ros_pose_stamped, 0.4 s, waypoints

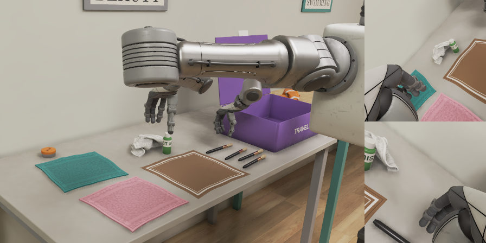R 668 -236 87, -1 0 -100, 100 0 -1, 39, tips 14 23 134, 25 78 135, 6 77 135, -11 77 131. L 497 284 271, -4 2 -100, -95 31 4, 104, tips 9 10 133, 25 -112 135, 7 -113 135, -11 -113 131. Base. Camera -357 1099 667, 66 -69 -31, -71 -71 7
right_pose: {position: {x: 0.6682, y: -0.2360, z: 0.0872}, orientation: {x: -0.707, y: -0.708, z: 0.003, w: 0.002}}
right_gripper: {position: 0.0387}
right_thumb: {thumb_x: 0.0140, thumb_y: 0.0225, thumb_z: 0.1338}
right_index: {index_x: 0.0245, index_y: 0.0781, index_z: 0.1353}
right_middle: {middle_x: 0.0062, middle_y: 0.0767, middle_z: 0.1353}
right_ring: {ring_x: -0.0110, ring_y: 0.0773, ring_z: 0.1313}
left_pose: {position: {x: 0.4970, y: 0.2844, z: 0.2711}, orientation: {x: 0.587, y: -0.810, z: -0.019, w: 0.009}}
left_gripper: {position: 0.1037}
left_thumb: {thumb_x: 0.0088, thumb_y: 0.0099, thumb_z: 0.1331}
left_index: {index_x: 0.0249, index_y: -0.1125, index_z: 0.1348}
left_middle: {middle_x: 0.0065, middle_y: -0.1126, middle_z: 0.1353}
left_ring: {ring_x: -0.0113, ring_y: -0.1133, ring_z: 0.1313}
base: {forward: 0.0000, left: 0.0000, turn_left: 0.000}

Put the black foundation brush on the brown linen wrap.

right_pose: {position: {x: 0.6813, y: -0.2361, z: 0.0550}, orientation: {x: -0.707, y: -0.707, z: 0.001, w: 0.001}}
right_gripper: {position: 0.0244}
right_thumb: {thumb_x: 0.0148, thumb_y: 0.0356, thumb_z: 0.1319}
right_index: {index_x: 0.0240, index_y: 0.0703, index_z: 0.1338}
right_middle: {middle_x: 0.0062, middle_y: 0.0707, middle_z: 0.1343}
right_ring: {ring_x: -0.0110, ring_y: 0.0741, ring_z: 0.1313}
left_pose: {position: {x: 0.4856, y: 0.2296, z: 0.2393}, orientation: {x: 0.522, y: -0.852, z: -0.022, w: 0.013}}
base: {forward: 0.0000, left: 0.0001, turn_left: 0.000}
